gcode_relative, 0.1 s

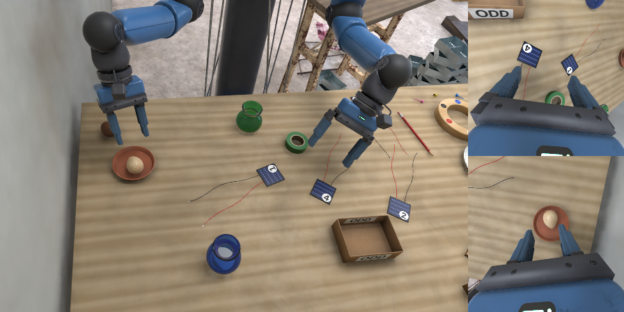R 458 -371 91, 39 16 -91, 37 -93 0, 50. L 519 97 88, 35 -45 -82, -40 -86 31, 94. Base. Camera 976 -290 719, -57 19 -80, 13 98 13

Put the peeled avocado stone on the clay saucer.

T1 G91 G1 X-11.1 Y4.0 Z13.8
